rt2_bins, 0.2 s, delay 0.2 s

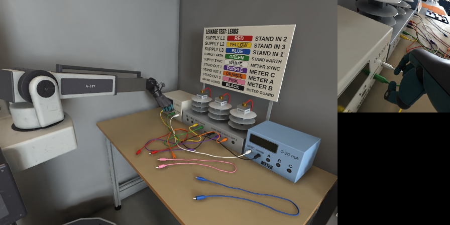R 809 57 69, 39 1 -92, -16 -98 -8, 2, tips 17 31 104, 19 63 104, 7 33 74, -7 28 67, -17 31 58. Base. Camera -93 -746 557, 69 62 -38, 67 -74 1

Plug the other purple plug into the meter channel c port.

0 105 118 128 128 127 100 250 128 128 128 128 128 128 128 128 128 127 129 130 128 128 132 128 128 128
